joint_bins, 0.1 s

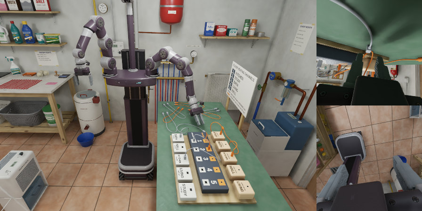R joints 31 2 8 132 0 39 -31, 285 -323 319, 0 0 -100, 0 -100 0, 94. L joints 57 51 49 67 137 38 12, 416 565 53, 69 29 -66, -39 92 0, 27. Torso joints 897. Base. Camera 1535 227 823, -88 1 -48, 0 100 1

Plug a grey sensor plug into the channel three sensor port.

128 128 128 128 128 128 128 255 127 132 125 125 126 126 131 73 128 128 128 128
